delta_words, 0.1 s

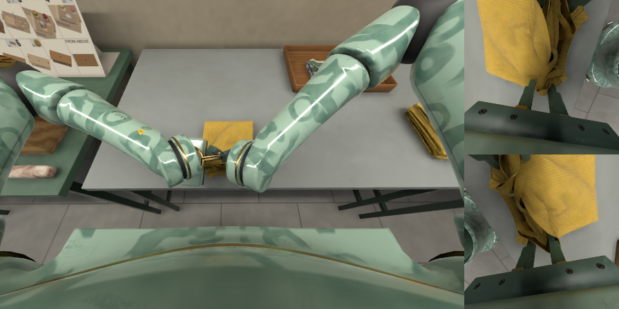R 45 429 189, 5 91 42, 9 -42 90, 26. L -87 430 192, 4 92 39, -8 39 -92, 26. Base. Head 0 63. Camera 1270, 0 89 45, 100 0 0

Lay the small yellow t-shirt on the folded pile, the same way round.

R up 2 near 9 tipnear 3 L up 2 near 9 tipnear 3 B500500500
